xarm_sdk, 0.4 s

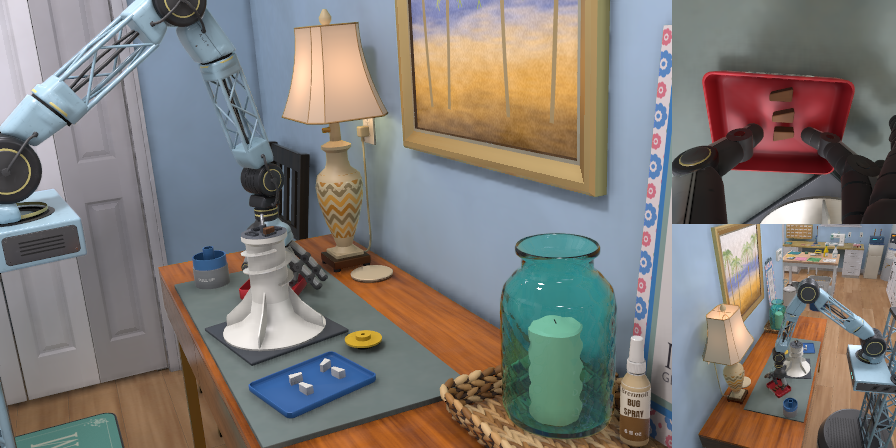R 627 -3 800, 0 0 -100, 74 -67 0, 46, tips 0 -38 176, 30 121 159, 0 31 178, -30 122 159. Camera -22 -1596 1414, 45 85 -26, 87 -49 -8
arm.set_servo_cartesian([627.5, -2.9, 799.5, 179.8, 0.1, 47.7])
arm.set_gripper_position(255)
arm.move_thumb(0.0, -37.5, 175.9)
arm.move_index(30.3, 121.2, 159.5)
arm.move_middle(0.0, 31.4, 178.0)
arm.move_ring(-30.3, 122.0, 159.3)

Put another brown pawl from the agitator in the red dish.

arm.set_servo_cartesian([627.1, -2.9, 799.8, 179.8, 0.1, 47.7])
arm.set_gripper_position(120)
arm.move_thumb(0.0, -26.1, 173.3)
arm.move_index(30.3, 117.7, 163.0)
arm.move_middle(0.0, 15.8, 173.3)
arm.move_ring(-30.3, 118.3, 162.8)
